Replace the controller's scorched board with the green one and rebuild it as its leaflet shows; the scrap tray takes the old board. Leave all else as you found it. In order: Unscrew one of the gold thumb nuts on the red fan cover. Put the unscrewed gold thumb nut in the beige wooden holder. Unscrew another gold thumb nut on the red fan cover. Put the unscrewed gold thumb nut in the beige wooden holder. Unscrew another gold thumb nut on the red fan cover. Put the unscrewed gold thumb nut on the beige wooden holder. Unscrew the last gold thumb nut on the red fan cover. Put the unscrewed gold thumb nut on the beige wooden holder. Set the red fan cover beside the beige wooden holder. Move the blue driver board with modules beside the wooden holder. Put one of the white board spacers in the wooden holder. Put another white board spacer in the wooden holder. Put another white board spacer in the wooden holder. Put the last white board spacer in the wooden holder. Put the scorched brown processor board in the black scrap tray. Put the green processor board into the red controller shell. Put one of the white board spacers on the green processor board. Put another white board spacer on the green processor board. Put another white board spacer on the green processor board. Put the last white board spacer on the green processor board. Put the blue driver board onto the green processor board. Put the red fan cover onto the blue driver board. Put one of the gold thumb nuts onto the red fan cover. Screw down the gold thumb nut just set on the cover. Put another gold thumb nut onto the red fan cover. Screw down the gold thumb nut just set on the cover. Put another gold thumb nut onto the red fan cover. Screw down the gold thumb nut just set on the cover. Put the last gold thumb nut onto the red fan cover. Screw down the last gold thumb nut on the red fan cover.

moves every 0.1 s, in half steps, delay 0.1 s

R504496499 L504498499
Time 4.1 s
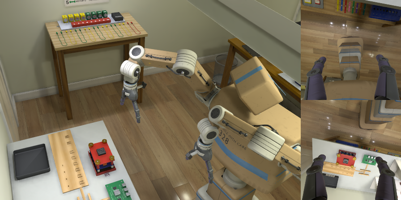C538 R488739530500600500557500418126t500426646i500574647e546667529 L566761467500600500443500582126t500575646i500426647e606679429

R504494499 L503494500
R503486500e494490502 L503486500e498492501
R504474502e496478501 L504474499e497480500
R506462500e497466503 L504464499e497470500
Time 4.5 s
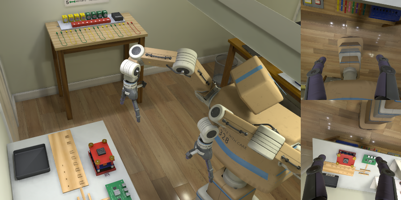C538 R488736531500600500557500418126t500426646i500574647e546664530 L566758467500600500443500582126t500575646i500426647e606677429

R504454499e497462505 L504456499e498464501
R503446500e496456511 L503446500e501458504
R503446500e496456511 L503446500e501456504
R504452499e495460507 L504454502e500460503
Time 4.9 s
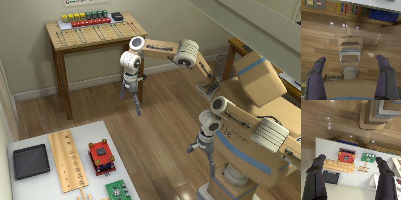C538 R488725531500600500557500418126t500426646i500574647e546655531 L566747467500600500443500582126t500575646i500426647e606668430

R504456499e495462504 L504458499e498462501
R503458500e495462504 L504458499e498462501
R503454500e495460504 L504454499e498460501
R504454499e494460502 L503456500e498460501
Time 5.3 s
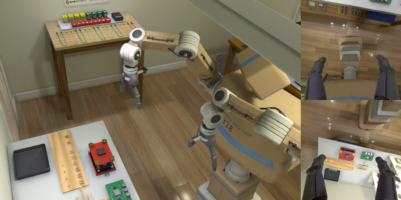C538 R488716530500600500557500418126t500426646i500574647e546645532 L566738467500600500443500582126t500575646i500426647e606659430

R504454499e496460501 L503456500e498460501
R504456499e496460501 L504456499e498460501
R503454500e495460504 L504454499e498460501
R504456502e495460504 L504456499e498462501
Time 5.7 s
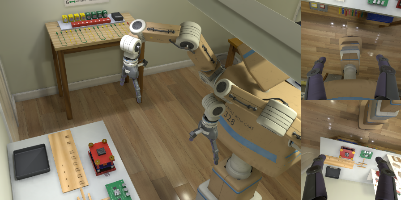C538 R488707530500600500557500418126t500426646i500574647e546636532 L566729467500600500443500582126t500575646i500426647e606649430

R504456502e495460504 L503456500e498462501
R504458499e496462501 L503458500e498462501
R504454499e495460504 L504456499e498460501
R504456499e496462501 L504458499e497464500
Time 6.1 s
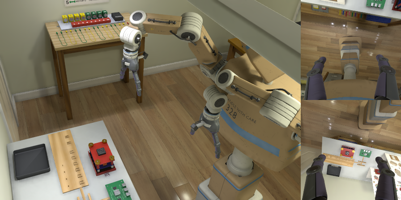C538 R488697530500600500557500418126t500426646i500574647e547626532 L566720467500600500443500582126t500575646i500426647e606640430

R504462499e496462498 L504462499e494466500
R504470499e495466494 L504472499e493470498
R504482499e495480497 L504482499e494482500
hold
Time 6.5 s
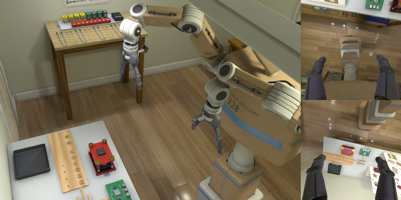C538 R488691530500600500557500418126t500426646i500574647e546619531 L566713467500600500443500582126t500575646i500426647e605634429

R506496500
R504494502
hold
hold
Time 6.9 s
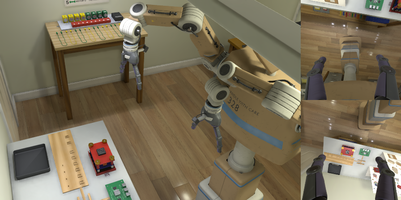C538 R488691530500600500557500418126t500426646i500574647e547619532 L566713467500600500443500582126t500575646i500426647e605634429

hold
R506498500
R504502502503496500500
R505506503506492498500
R505510506506488495500
R505516509508484493500
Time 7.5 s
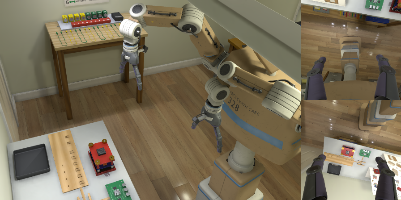C538 R488693531502600503561501420126t500426646i500574647e545620530 L566713467500600500443500582126t500575646i500426647e605634429

R508520512510480494500
R509522513512476492500
R510526515512474489500
R510530518515470487500
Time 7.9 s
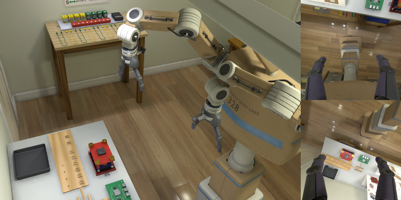C538 R489698534507599511573502431126t500426646i500574647e542625526 L566713467500600500443500582126t500575646i500426647e605634429

R510534520517466485500
R511536522517462480500
R514538525517460477500e474538483
R517540528517456474500e477542477
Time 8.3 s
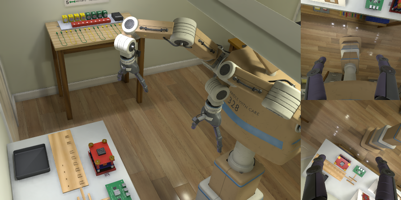C538 R491706539515596525588498453126t500426646i500574647e538632521 L566713467500600500443500582126t500575646i500426647e605634429

R521542530518452469500e475552474
R521542532519450464500e475558474
R522542534518448460500
R525542534516446454500
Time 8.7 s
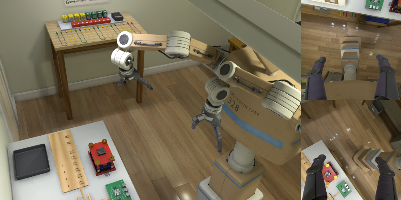C538 R494716547526586545597478487126t500426646i500574647e533645515 L566713467500600500443500582126t500575646i500426647e605634429

R526540536515446447500
R527540537515444441500e484574479
R529536542515444436500e491578478
R532526549517448429500e493584483
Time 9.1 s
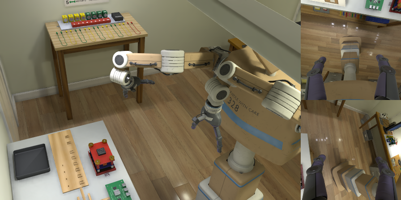C538 R499725555535567566577440520126t500426646i500574647e530661509 L566713467500600500443500582126t500575646i500426647e605634429

R529502563523454424500e494586490
R523460581536464420500e496584493
R515414583549476425500e502580496
R511382565556488430500e509576498
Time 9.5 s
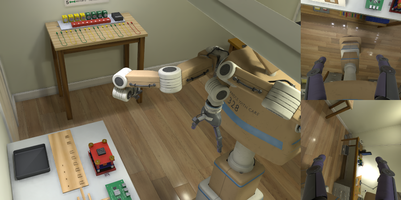C538 R503723568539534586530407523126t500425646i500574647e530676507 L566713467500600500443500582126t500575646i500426647e605634429

R512364535558498430500e510574502
R510358499563508429500e514576504
R508360464564516430500e521578506
R511372431563526439500e525578507
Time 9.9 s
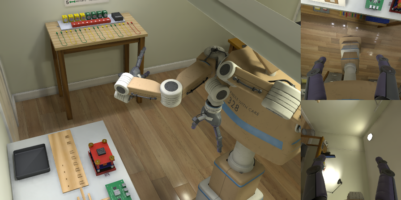C538 R504690575539467586470407478126t500425646i500574647e534697506 L566713467500600500443500582126t500575646i500426647e605634429

R514392419563534450500e520580520
R510422433560536468500e506582543
R501444459560532487500e490586573
R495458473563526496500e482586601
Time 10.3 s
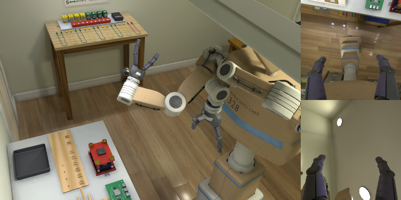C538 R505669559538424552436438455126t500425646i500574647e536714515 L566713466500600500443500582126t500575646i500426647e605634430

R492472470564518497500e485578617
R489490454568512496500e495572627
R487512434571508493500e504562635
R489540421574504488500e512550638
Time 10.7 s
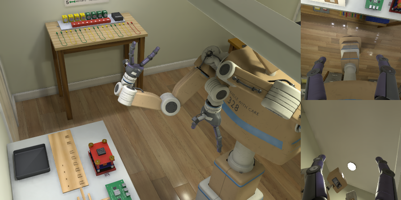C538 R502665549540409506428465440126t500425646i500574647e535730541 L566713467500600500443500582126t500575646i500426647e605634429

R493572416577502485500e518536641
R501602422579496484500e524518642
R498610443580470467500e523498645
R472558474570420425500e513474633
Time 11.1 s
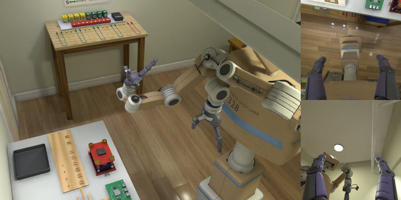C538 R500684531530416455429511430126t500425646i500574647e541735572 L566713467500600500443500582126t500575646i500426647e605634429

R437490483553388387500
R420458469539382372500
R420464448531392369500
R429488429533404367500
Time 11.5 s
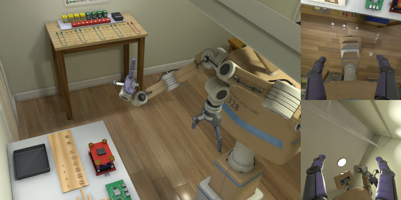C538 R486684524507420440529559425126t500425646i500574647e539727588 L566713467500600500443500582126t500575646i500426647e605634429

R446520414537414366500
R466552410540428367500
R486580414545442367500
R505610421553454363500
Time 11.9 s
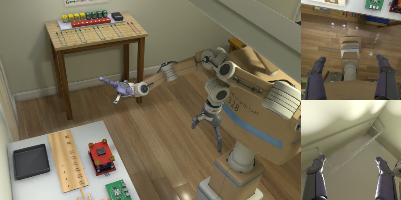C538 R474693505481447417597500477126t500425646i500574647e537718597 L566713467500600500443500582126t500575646i500426647e605634429

R524638442558470369500
R536654471564484382500
R540654503567492398500
R535636533566496418500
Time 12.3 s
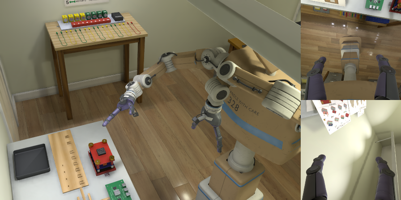C538 R479727494477510403564426478126t500425646i500574647e535708603 L566713467500600500443500582126t500575646i500426647e605634429

R533618556565498429500
R536594565560500442500e467458487
R544570560557500458500e468458485
R550548544550496475500e473462484
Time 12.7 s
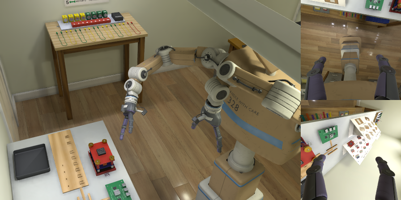C538 R487754507495559419524422442126t500425646i500574647e529699602 L566713467500600500443500582126t500575646i500426647e605634429

R550534533542492487500e478470484
R546526531537492494500e480470486
R540524537534494497500e486476491
R533522543531496499500e488476492
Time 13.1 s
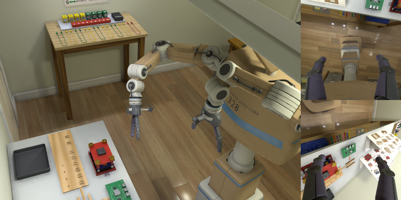C538 R497763515505580440520441422126t500425646i500574647e525692600 L566713467500600500443500582126t500575646i500426647e605634429

R532520549531496499500e489474494
R528516553530498500500e490474495
R522514552528500502500e493482495
R521512554527500500500e496480498
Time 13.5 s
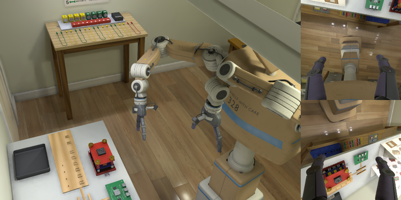C538 R503769527505591460521460411126t500425646i500574647e524687600 L566713467500600500443500582126t500575646i500426647e605634429

R521508554525500502500e496482498
R518506551524502503500e497482500
R515504551521502503500e498484501
R514502549520502501500e499490498
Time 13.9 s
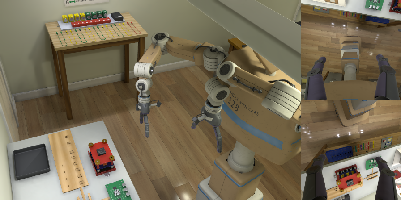C538 R507771539504597477521477405126t500425646i500574647e524682601 L566713467500600500443500582126t500575646i500426647e605634429

R514502543518502503500e498488501
R513500539515502502500e499490498
R512498538515502502500e498490501
R511498533513502502500
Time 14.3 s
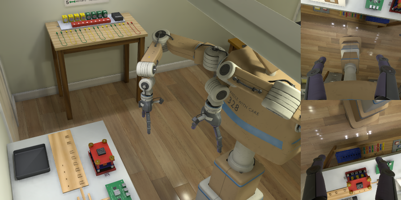C538 R509772549502599489519489403126t500425646i500574647e525680602 L566713467500600500443500582126t500575646i500426647e605634429

R510498526510500502500
R510496523510500502500
R509496522508502501500e497492500
R506496516506502500500
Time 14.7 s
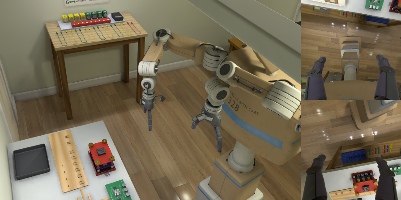C538 R510772556500600497519497402126t500425646i500574647e526679603 L566713467500600500443500582126t500575646i500426647e605634429

R505496512506500500500
R507498508
hold
hold
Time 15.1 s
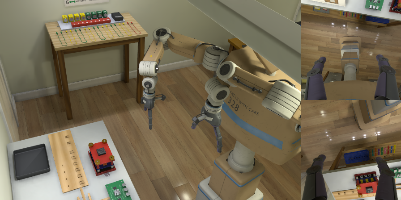C538 R511772558500600500518500402126t500425646i500574647e526679603 L566713467500600500443500582126t500575646i500426647e605634429

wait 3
R504494499
hold
R504494499
hold
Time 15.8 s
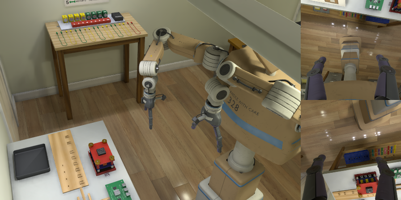C538 R511772558500600500519500402126t500425646i500574647e526679603 L566713467500600500443500582126t500575646i500426647e605634429

hold
hold
B503499502
B509496507
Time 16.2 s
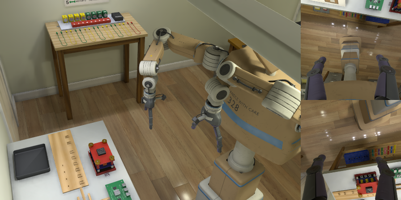C538 R511772558500600500519500402126t500425646i500574647e525679603 L566713466500600500443500582126t500575646i500426647e605634429

B517492514
B525488520
B531485525
B536483529
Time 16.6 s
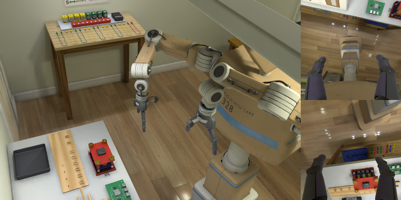C538 R496772549500600500524500403126t500425646i500574647e508679594 L557713461500600500438500578126t500575646i500426647e598634426

B540482531
B542481533
B541482533
B539483531
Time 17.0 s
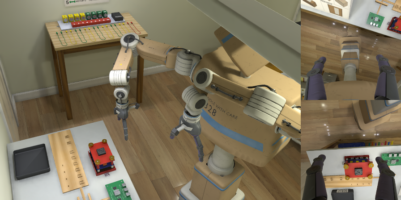C538 R473772532501600500534500406126t500425646i500574647e481679578 L541713450500600500431500572126t500575646i500426647e587634419

B535484528
B530486523
B523489518
B514493512
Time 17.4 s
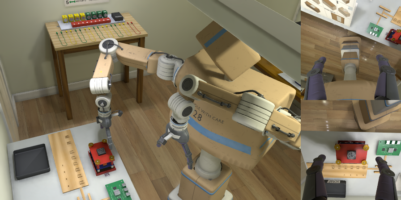C538 R457772518501600500540500409126t500425646i500574647e462679565 L531713441500600500426500567126t500575646i500426647e579634414

B507497505
hold
hold
hold
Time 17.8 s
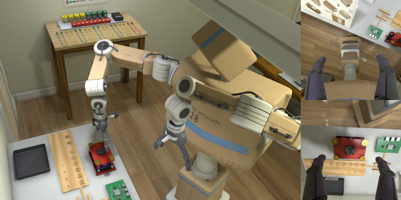C538 R456772516500600500541500409126t500425646i500574647e459679563 L531713440500600500425500566126t500575646i500426647e578634413

hold
hold
hold
hold
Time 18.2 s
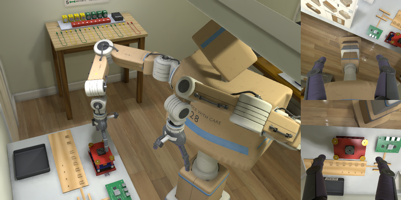C538 R455772516501600500541500409126t500425646i500574647e459679563 L530713440500600500425500566126t500575646i500426647e578634413

R504498505500508500500t500504500i500495500
R504502507501516502500t500512500i500488500
R504504507501520502500t500512500i500488500
R502504509498522501500t500510500i500489500
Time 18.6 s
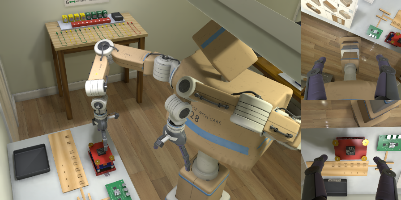C538 R456773517500600500532500405111t500436646i500563647e459679564 L530713440500600500425500566126t500575646i500426647e578634413

R502502509498524501500t500507500i500489500
R504502510500524500500t500505500i500489500
R504504510500524500500t500505500i500489500
R502504509500522500500t500506500i500489500
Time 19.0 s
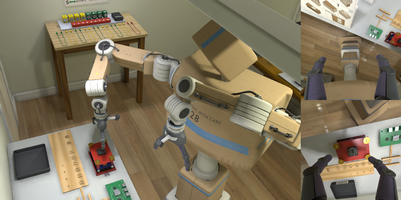C538 R455774519500600500514500401090t500444646i500551647e460680566 L530713440500600500425500566126t500575646i500426647e578634413

R502502509500522500500t500507500i500489500
R504502510500524500500t500508500i500489500
R504504510500524500500t500508500i500489500
R504504510500522500500t500508500i500488500
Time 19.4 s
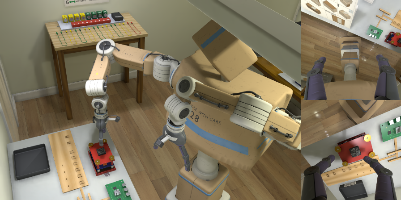C538 R455776521500600500496500400069t500453646i500538647e461680567 L530713440500600500425500566126t500575646i500426647e578634413

R504504507501522502500t500508500i500488500
R504502507501522502500t500508500i500493500
R502502509500524500500t500511500i500494500
R502504509500524500500t500512500
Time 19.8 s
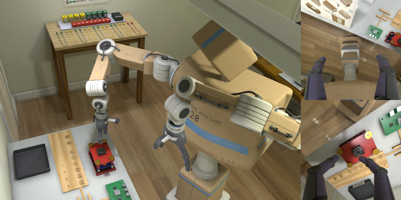C538 R455777523500600500479500402048t500463647i500528647e462680568 L530713440500600500425500566126t500575646i500426647e578634413

R504504510500522500500
R504502510498522501500t500510497i500482495
R504504510498524501500t500504500i500499500
R505504509500524500500t500502500i500502500
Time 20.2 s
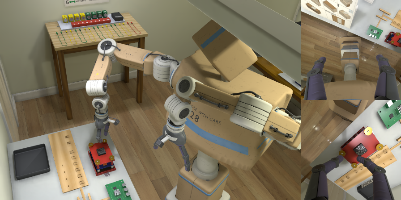C538 R455779525500600500462500408025t500475645i500517645e463681570 L530713440500600500425500566126t500575646i500426647e578634413

R502502509500522500500
R502502509500522500500
R502504509500522500500
R504504510500524500500
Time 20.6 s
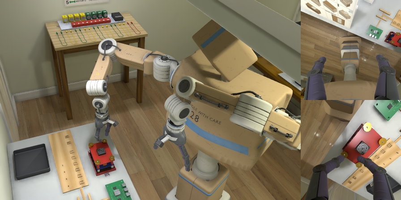C538 R455780527500600500447500415033t500475646i500524646e463681571 L530713440500600500425500566126t500575646i500426647e578634413

R504504510500524500500
R504504510500524500500
R502502509500522500500
R502502509501522502500
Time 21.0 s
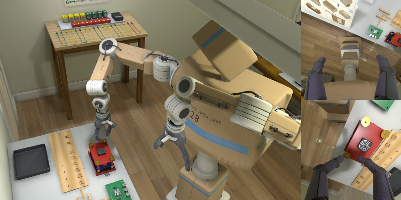C538 R455782529501600500432501427033t500475646i500524646e464681572 L530713440500600500425500566126t500575646i500426647e578634413

R502504509501524502500
R504504510500524500500
R504504510498522501500
R504504507498522501500
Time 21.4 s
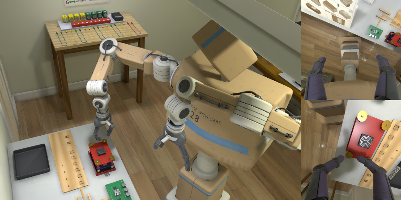C538 R455783531500600500420500440033t500475646i500524646e465681574 L530713440500600500425500566126t500575646i500426647e578634413

R504504507500524500500
R504504507500522500500
R502508506500518500500
R504512507500512500500
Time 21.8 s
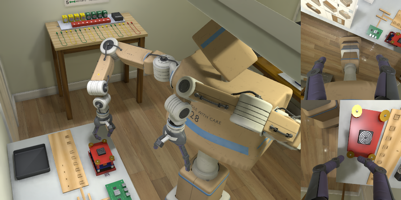C538 R455785533500600500411500454033t500475646i500524646e465682574 L530713440500600500425500566126t500575646i500426647e578634413

R504516505500506500500
R503522503
R503524500
R503522500
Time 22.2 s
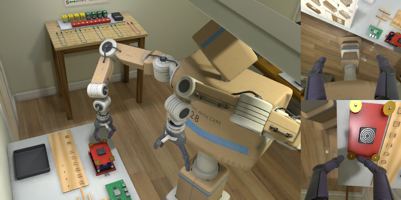C538 R455791533500600500410501456033t500475646i500524646e464683572 L530713440500600500425500566126t500575646i500426647e578634413

R504512502
R503502500
hold
hold
hold
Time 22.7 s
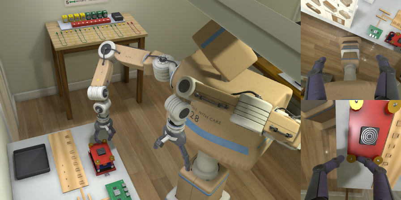C538 R455793533500600500410500456033t500475646i500524646e464684571 L530713440500600500425500566126t500575646i500426647e578634413

hold
hold
R502496499
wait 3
Rt500505500i500495500
hold
Rt500505500
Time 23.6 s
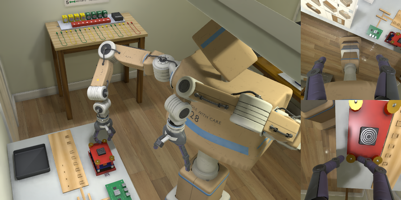C538 R455793533500600500410500456029t500477646i500522646e464684571 L530713440500600500425500566126t500575646i500426647e578634413

Rt500505500i500495500
Rt500500501i500495500
Rt500502499i500497499
Rt500506498i500492497
Rt500511495i500486494
R503498500500476500500t500512496i500485494
